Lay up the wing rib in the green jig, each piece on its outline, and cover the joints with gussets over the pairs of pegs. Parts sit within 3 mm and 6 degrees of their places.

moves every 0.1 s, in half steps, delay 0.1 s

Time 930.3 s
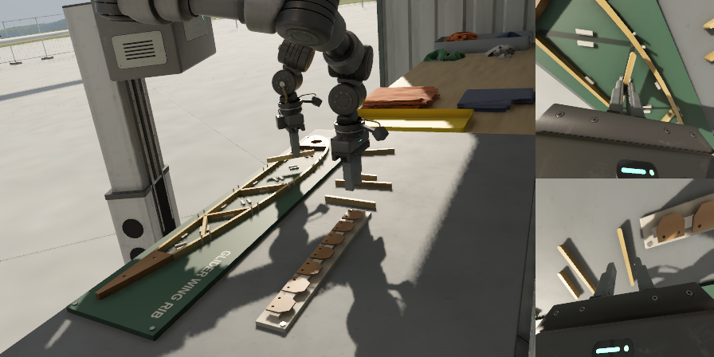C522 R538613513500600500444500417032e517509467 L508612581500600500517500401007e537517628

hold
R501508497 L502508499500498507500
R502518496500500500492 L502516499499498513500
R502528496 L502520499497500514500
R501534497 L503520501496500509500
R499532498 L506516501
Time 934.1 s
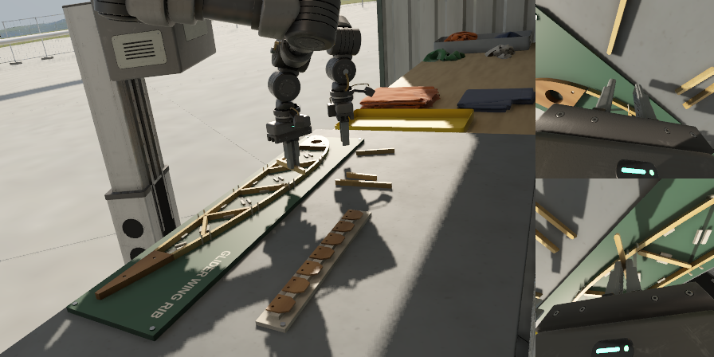C522 R503609550500600500413500451007e521515496 L549611593499600500495500400032e539507641

R457512541500516500500e498498565 L594506526499516498500
R472508527501510502500 L580510523502514499500
R485506514501506502500 L557510516502510499500
R493504504 L537508510499506498500
R500504500 L519506504
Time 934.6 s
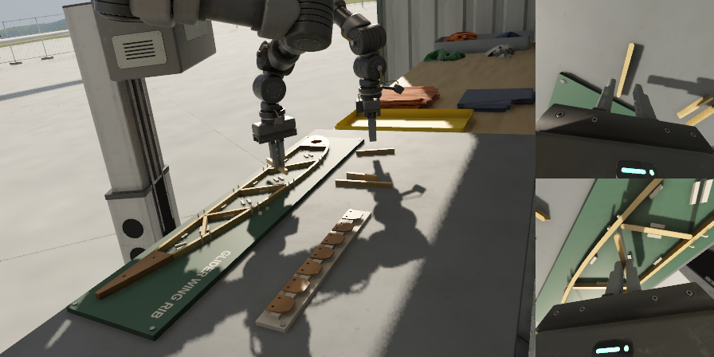C522 R494611558500600500408500461007e521516509 L569613598499600500484500401032e539506638

R500504500
L500502500
hold
hold
hold
R499508498506500501500 L500508500
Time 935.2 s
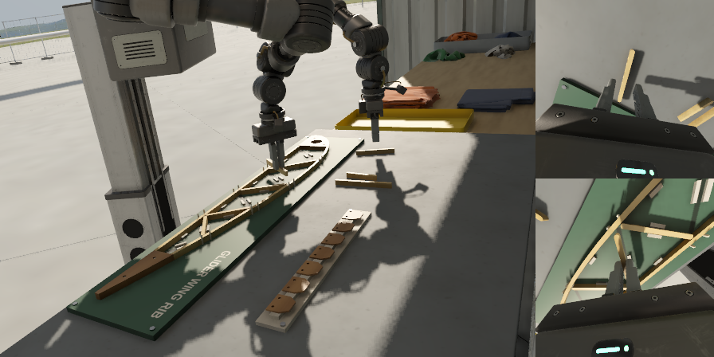C522 R494612558500600500408500461007e520517509 L571613599500600500483500401032e539507637

R499516498510502505500 L499518498502502499492
R499522498512502504500 L499530498
R501520497509500504500 L502532496
R501516494 L502532499
R502512492503500501500 L500528500
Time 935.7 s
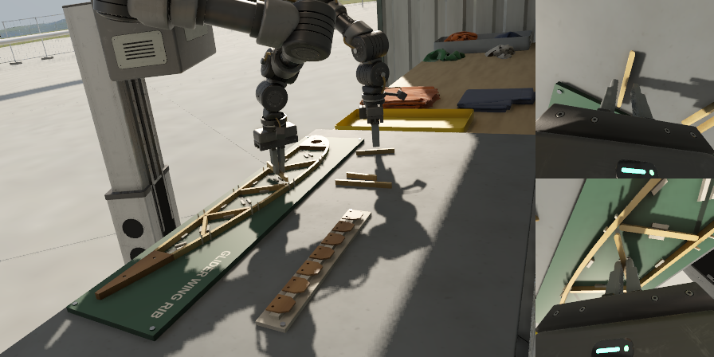C522 R494616558497600507408500461007e520521503 L571619599500600500483500402024e539511635

R501512494500500500500 L498520501
R501512497497500499500 L498512501
R501510502493500497500 L500504500500500500500
R499510503490500495500 L500500500500500500476
R500508504490500495500
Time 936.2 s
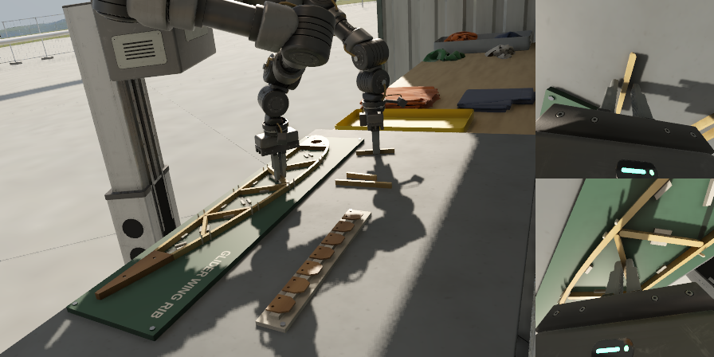C522 R495619556497600506408500461007e519523502 L571623598500600500483500402024e538514633

R499506503491500496500
hold
L500498500
hold
hold
